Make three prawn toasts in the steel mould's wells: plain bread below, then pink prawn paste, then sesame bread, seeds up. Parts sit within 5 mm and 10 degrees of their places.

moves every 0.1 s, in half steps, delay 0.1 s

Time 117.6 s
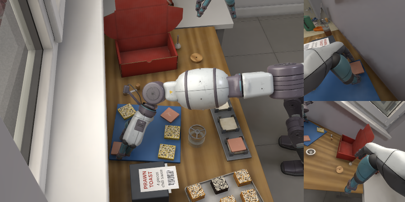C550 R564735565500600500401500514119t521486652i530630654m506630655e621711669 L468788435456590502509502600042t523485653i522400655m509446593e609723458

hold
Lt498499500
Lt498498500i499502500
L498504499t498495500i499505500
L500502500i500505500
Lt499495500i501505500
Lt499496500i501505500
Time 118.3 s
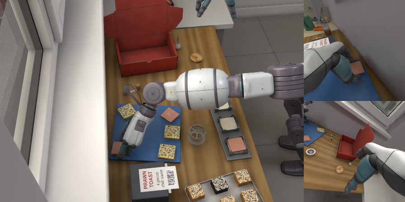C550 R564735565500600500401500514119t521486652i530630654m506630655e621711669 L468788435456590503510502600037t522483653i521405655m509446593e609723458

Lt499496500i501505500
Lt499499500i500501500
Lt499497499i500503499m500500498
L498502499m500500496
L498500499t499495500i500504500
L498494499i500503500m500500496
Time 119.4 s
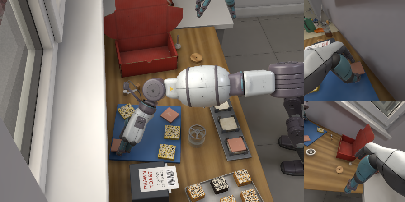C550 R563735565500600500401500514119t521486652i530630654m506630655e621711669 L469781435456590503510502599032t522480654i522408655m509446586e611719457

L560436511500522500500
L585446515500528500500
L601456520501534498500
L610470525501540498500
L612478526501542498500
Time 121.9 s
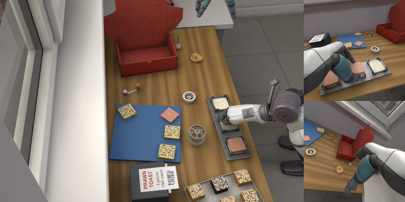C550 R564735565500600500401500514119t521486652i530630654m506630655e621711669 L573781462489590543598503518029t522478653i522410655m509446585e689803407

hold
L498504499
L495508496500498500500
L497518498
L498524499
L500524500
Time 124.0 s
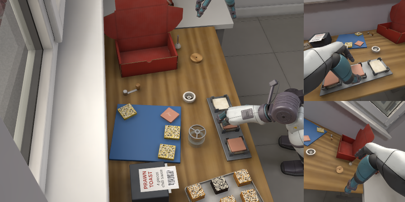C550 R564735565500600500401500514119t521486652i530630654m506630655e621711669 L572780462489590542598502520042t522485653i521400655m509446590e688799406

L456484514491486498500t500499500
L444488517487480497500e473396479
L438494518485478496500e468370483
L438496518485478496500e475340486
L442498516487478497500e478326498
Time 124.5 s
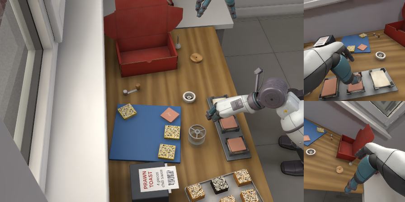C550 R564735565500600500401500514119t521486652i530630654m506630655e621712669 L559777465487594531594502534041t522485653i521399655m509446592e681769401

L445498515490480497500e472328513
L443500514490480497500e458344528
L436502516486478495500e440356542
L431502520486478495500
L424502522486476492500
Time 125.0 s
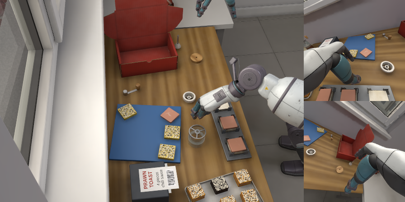C550 R564735565500600500401500514119t521486652i530630654m506630655e621711668 L544777467487598518586502551041t522485653i521399655m509446592e669728409

L419500523485472491500
L415502525485470491500
L413506524486472489500
L423512521486474489500
L439522516489480491500
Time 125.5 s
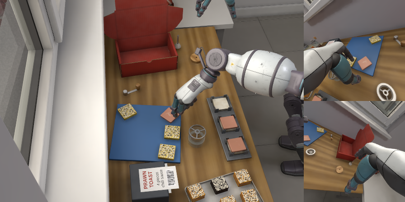C550 R564735565500600500401500514119t521486652i530630654m506630655e621711669 L523777473494600503572502570041t522485653i521399655m509446592e642703435

L459524511494486495500
L478520503497492498500
L490510500497496500500
L497506500
hold
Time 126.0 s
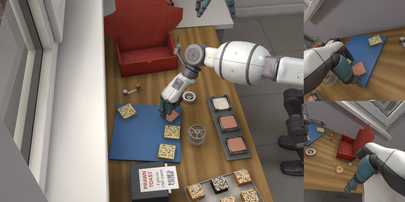C550 R564735565500600500401500514119t521486652i530630654m506630655e621711669 L515782474498600498565503576041t522485653i521399655m509446592e634701444

L500502500500500500500
hold
hold
L500508500
L502516501
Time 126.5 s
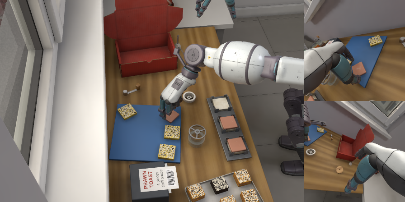C550 R564735565500600500401500514119t521486652i530630654m506630655e621711669 L515783474498600498565503576041t522485653i521399655m509446592e633702443

L502524501
L500528500
L500526500
L500518500
hold
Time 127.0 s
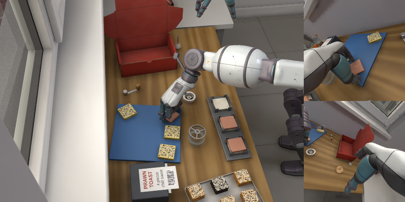C550 R564735565500600500401500514119t521486652i530630654m506630655e621711669 L515789474498600498565503576041t521485653i521399655m509446592e632703443

hold
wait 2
Lt500497500i501503500
L501500498t500495500i501505500
Li500505500
Lt500496500i500505500
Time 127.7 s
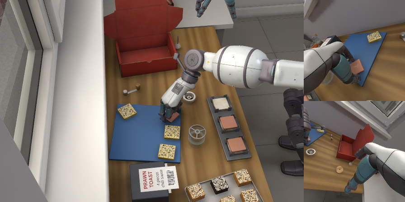C550 R564735565500600500401500514119t521486652i530630654m506630655e621711669 L515788474498600498565503576036t522481653i522404655m509446592e632704443

Lt500496500i500505500
Lt500501500i500501500
Lt500497500i500503500m500500499
Lm500500497
L500498500t500496500i500504500m500500496
L500494500t500495499i500504499m500500496
L500480500i501505499m500500497
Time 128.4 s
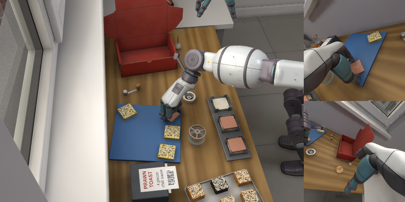C550 R564735565500600500401500514119t521486652i530630654m506630655e621711669 L515788474498600498565503576033t522480653i521407655m509446589e633703443

L500468500m500500497
L506460502500502500500t500496500
L515460504500504500500
L532466507500512500500
L550474514500520500500
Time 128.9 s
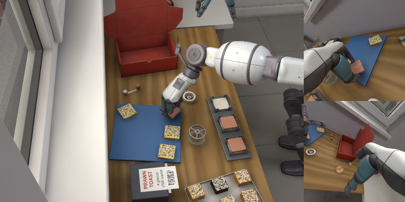C550 R564735565500600500401500514119t521486652i530630654m506630655e621711669 L517780475498600498566503575032t522479653i522408654m509446585e637701441

L574484519500528500500
L588490523500532500500
L597496525501536498500
L597500525501538498500
L597502525501538498500
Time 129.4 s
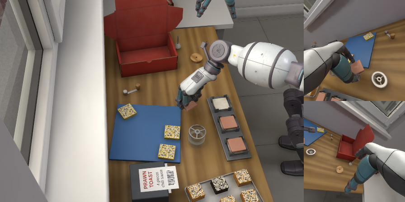C550 R564735565500600500401500514119t521486652i530630654m506630655e621711669 L538777480497600498584504554031t522478653i522408654m509446585e656706425

L597502525500536497500
L594502525500536497500e565572439
L590504524501534498500
L574512519501528498500
L555518515501520498500
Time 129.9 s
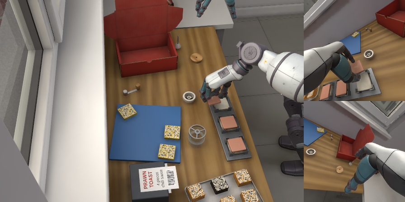C550 R564735565500600500401500514119t521486652i530630654m506630655e621711669 L562778487496600499597504525031t522478653i522408654m509446585e672724410

L534518509501514496500
L518512504
L506506502
L502504501
hold
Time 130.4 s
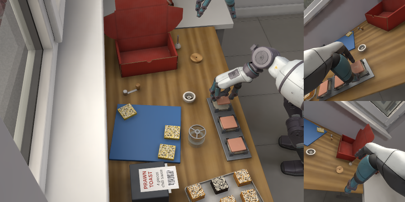C550 R564735565500600500401500514119t521486652i530630654m506630655e621711669 L568781489497600499599503517030t522478653i522409654m509446585e674730407

hold
hold
L498504499t501496500
L497508500
L497516500
L499522502
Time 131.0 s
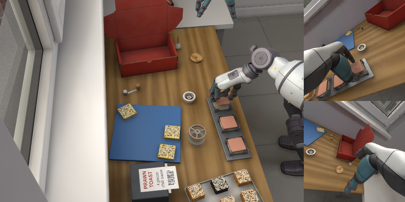C550 R564735565500600500401500514119t521486652i530630654m506630655e621711669 L568783489498600499598502517030t522478653i522409654m509446585e673730407

L500522500
L500516500
hold
hold
hold
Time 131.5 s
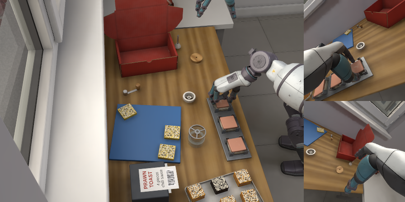C550 R564735565500600500401500514119t521486652i530630654m506630655e621711669 L568786489498600499598502517030t522477653i522409654m509446585e673731407

L500498497500504500500
L498498496500506500500
hold
L500500497
hold
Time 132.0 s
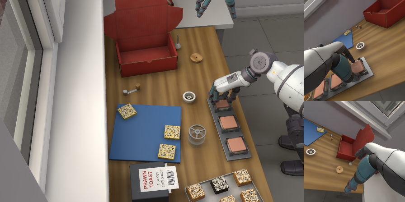C550 R564735565500600500401500514119t521486652i530630654m506630655e621711669 L568786488498600500599502515029t522477653i522409654m509446585e674733407

hold
hold
Lt500499500i500501500
Lt500501500i500501500
L500498500i500499500
Lt500501500
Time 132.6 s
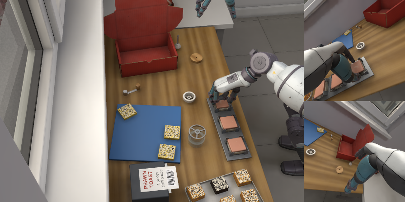C550 R564735565500600500401500514119t521486652i530630654m506630655e621711669 L568786488498600500599502515031t522479653i522408654m509446585e674733406

L500494500t500501500i500498500
L500490500
L500480500t500505500i500495500
L500472500t500507500i500492500m500500504
L497464498500498500500m500500505
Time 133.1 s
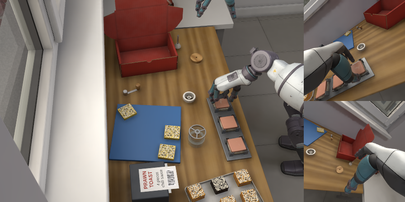C550 R564735565500600500401500514119t521486652i530630654m506630655e621711669 L568782488498600500599502515038t522483653i522402655m509446586e674732407

L494462495500496500500m500500505
L483466489500488500500m500500503
L472474481500480500500t499501500m500500502
L458484472500470500500
L450492466500464500500
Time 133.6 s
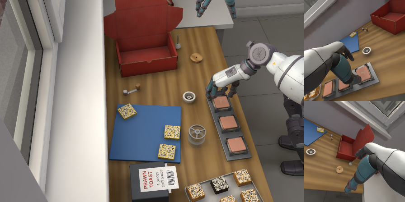C550 R564735565500600500401500514119t521486652i530630654m506630655e621711669 L562774484498600500596502528043t521486653i522399654m509446592e672722411

L447498464499460502500m500499501
L447500464499460502500
L447500464499460502500
L447500464498460499500
L447500464498460499500
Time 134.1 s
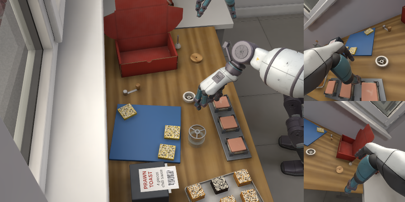C550 R564735565500600500401500514119t521486652i530630654m506630655e621711669 L549774475498600499580502560044t521487653i522399654m509445593e662708420

L447502464499460502500
L447502464499460502500
L447500464499460502500
L447500464497462500500
L447500464497462500500
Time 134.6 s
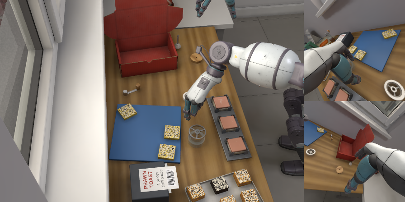C550 R564735565500600500401500514119t521486652i530630654m506630655e621711669 L535774465499600498554502584044t521487653i522399654m509445593e649700432

L447500464500460500500
L447500464500460500500
L449506465499462502500
L452512468497464500500
L461526472497470500500
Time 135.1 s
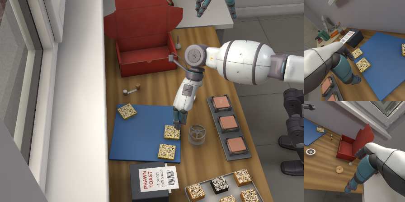C550 R564735565500600500401500514119t521486652i530630654m506630655e621711669 L522775456500600498522502598044t521487653i522399654m509445593e634699445

L469538478499478502500
L481536485499486502500
L491524493500492500500
L497512498
L500506500
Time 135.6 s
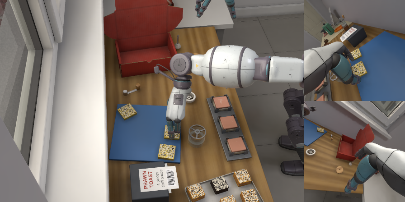C550 R564735565500600500401500514119t521486652i530630654m506630655e621711669 L517782453500600498510502599044t521487653i522399654m509445593e627702449

hold
hold
L500502500
hold
hold
L501506498
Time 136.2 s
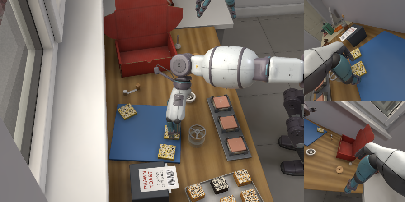C550 R564735565500600500401500514119t521486652i530630654m506630655e621711669 L517782453500600498510502599044t521487653i522399654m509445593e627702449

L501514498
L500524500
L500526500
L500520500
L500510500
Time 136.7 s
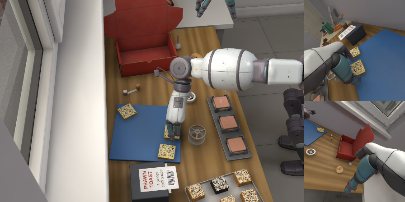C550 R564735565500600500401500514119t521486652i530630654m506630655e621711669 L517787453500600498510502599044t521487653i522399654m509445593e627704449

L500504500
hold
L500500500
hold
Lt500498500i499502500
L500500500t500495500i499505500
L500502500i500505500
